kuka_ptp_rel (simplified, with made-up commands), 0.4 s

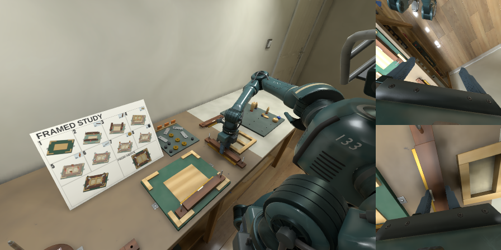R joints 85 72 -110 131 -108 72 106, 312 -277 831, 0 0 -100, -69 -72 0, 33. L joints -19 123 29 124 119 -78 44, 349 290 1057, 0 0 -100, 0 100 0, 110. Torso joints 380. Base. Camera 469 396 1432, 6 -82 -57, -99 -11 6

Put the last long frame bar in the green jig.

R: PTP_REL {A1 4.56, A2 -12.54, A3 1.03, A4 -9.97, A5 7.57, A6 1.07, A7 -21.81}
R: GRIP(20.8)
L: PTP_REL {A1 0.14, A2 0.02, A3 0.07, A4 -0.03, A5 0.14, A6 -0.15, A7 -0.01}
SET_torso({t1 -1.0})
